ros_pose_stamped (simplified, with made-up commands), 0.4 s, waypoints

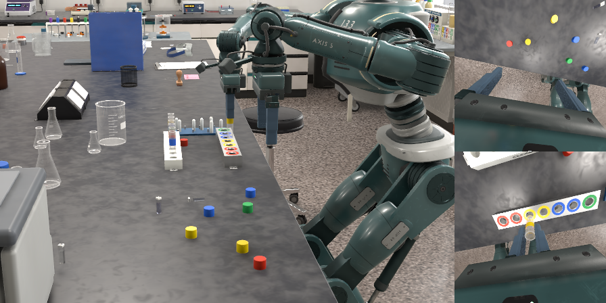R 394 -178 131, 0 0 -100, 0 -100 0, 19. L 387 458 253, 0 -1 -100, -1 -100 1, 110. Base. Camera 600 1770 613, -10 -95 -29, -99 10 0
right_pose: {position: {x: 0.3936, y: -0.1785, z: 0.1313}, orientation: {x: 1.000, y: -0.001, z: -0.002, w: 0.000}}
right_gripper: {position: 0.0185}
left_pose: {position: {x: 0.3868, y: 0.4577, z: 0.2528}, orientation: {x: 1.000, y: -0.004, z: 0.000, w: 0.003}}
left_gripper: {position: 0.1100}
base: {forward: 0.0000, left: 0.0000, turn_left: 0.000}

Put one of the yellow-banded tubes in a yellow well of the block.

right_pose: {position: {x: 0.3958, y: -0.1778, z: 0.1067}, orientation: {x: 1.000, y: -0.001, z: -0.001, w: 0.000}}
right_gripper: {position: 0.0102}
base: {forward: -0.0001, left: 0.0001, turn_left: 0.000}
